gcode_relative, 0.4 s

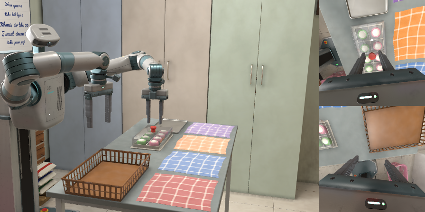R 464 -261 180, -1 0 -100, -35 -94 1, 102. L 623 102 104, 0 0 -100, 100 -6 0, 50. Base. Camera 1005 -1646 569, -20 96 -21, 98 20 2

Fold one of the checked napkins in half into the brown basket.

T1 G91 G1 X44.3 Y52.2 Z-15.5 A0.2 B0.3 C-14.4 S89.0
T2 G91 G1 X10.5 Y20.4 Z-0.4 A-0.6 B-0.1 C0.0 S50.4
